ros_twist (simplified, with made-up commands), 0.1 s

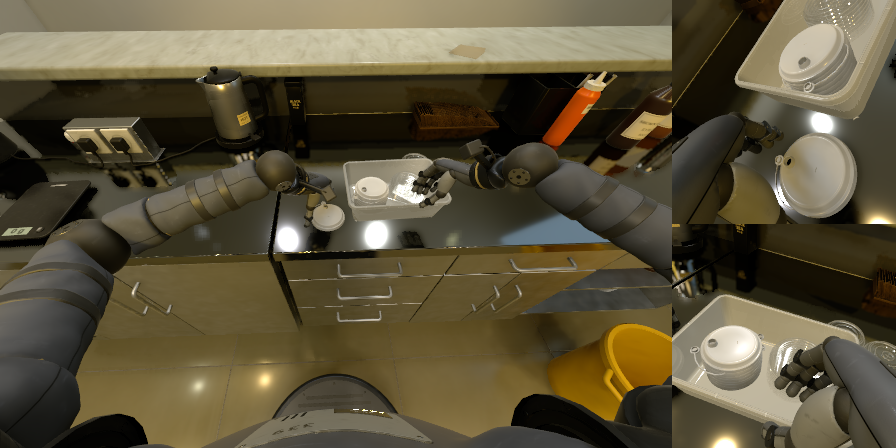R 541 -225 102, -1 47 -88, 100 4 1, 34, tips 15 22 124, 21 71 125, 4 71 125, -12 72 122, -28 75 109. L 567 25 38, 1 0 -100, -85 53 -1, 96, tips 15 12 123, 21 -106 124, 4 -106 125, -13 -107 122, -28 -104 102. Camera 126 -3 519, 63 -2 -78, -4 -100 0

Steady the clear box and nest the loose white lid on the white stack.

right_twist: {linear: {x: -0.002, y: 0.004, z: -0.101}, angular: {x: 0.00, y: 0.00, z: 0.00}}
right_gripper: {position: 0.026}
right_thumb: {thumb_x: 0.000, thumb_y: 0.014, thumb_z: 0.000}
right_index: {index_x: 0.000, index_y: -0.019, index_z: 0.000}
right_middle: {middle_x: 0.000, middle_y: -0.019, middle_z: 0.000}
right_ring: {ring_x: 0.000, ring_y: -0.019, ring_z: 0.000}
right_little: {little_x: 0.000, little_y: -0.015, little_z: 0.000}
left_twist: {linear: {x: -0.011, y: -0.077, z: -0.047}, angular: {x: 0.00, y: 0.00, z: 0.00}}
left_gripper: {position: 0.096}
left_thumb: {thumb_x: 0.000, thumb_y: 0.000, thumb_z: 0.000}
left_index: {index_x: 0.000, index_y: 0.000, index_z: 0.000}
left_middle: {middle_x: 0.000, middle_y: 0.000, middle_z: 0.000}
left_ring: {ring_x: 0.000, ring_y: 0.000, ring_z: 0.000}
left_little: {little_x: 0.000, little_y: 0.000, little_z: 0.000}
